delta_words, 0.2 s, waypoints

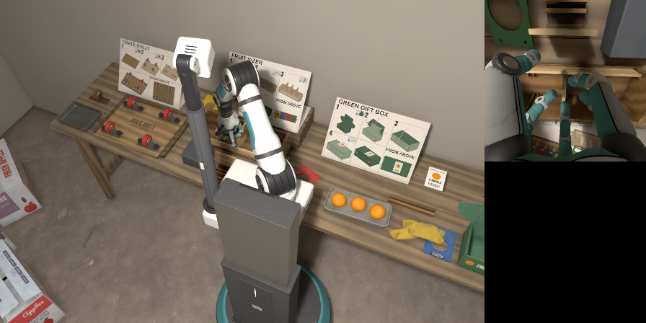R -150 1495 1349, 6 100 3, -19 -1 98, 74, tips 0 -70 147, 21 -7 147, 19 27 147, -19 26 147, -21 -7 147. Base. Camera 1653, -5 78 62, 100 7 0

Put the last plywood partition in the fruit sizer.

R left 9 down 2 near 26 tipnear 1 ccw 17 tipleft 1 open 1t500500500i500500500m500500500r500501500l501500500 B500500500
